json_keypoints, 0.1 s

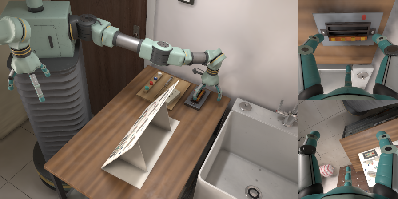R 383 23 1175, 0 0 -100, 0 100 0, 142, tips 0 -82 147, 71 41 147, -71 41 147. L 200 818 913, -1 1 -100, -99 15 1, 128, tips 0 72 146, 63 -36 146, -62 -36 147. Base. Camera 1175 326 1853, -71 13 -70, 13 99 6
{"right": {"points": [382.9, 23.1, 1295.4, 382.4, -58.1, 1175.5, 382.7, 104.0, 1175.3], "thumb": [0.0, -81.8, 146.7], "index": [70.7, 40.8, 146.7], "middle": [-70.7, 40.8, 146.7]}, "left": {"points": [201.1, 816.9, 1032.9, 126.7, 829.1, 913.6, 273.3, 806.5, 912.2], "thumb": [0.0, 72.1, 146.3], "index": [62.6, -36.3, 146.4], "middle": [-62.4, -36.1, 146.8]}, "base": [0.0, 0.0, 0.000]}

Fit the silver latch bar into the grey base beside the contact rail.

{"right": {"points": [383.0, 22.5, 1295.3, 382.5, -58.5, 1175.3, 382.8, 103.6, 1175.4]}, "left": {"points": [169.6, 785.3, 1048.0, 95.1, 795.9, 928.5, 242.4, 774.5, 927.5], "thumb": [0.0, 72.6, 146.3], "index": [62.7, -36.3, 146.3], "middle": [-61.9, -35.6, 146.7]}}
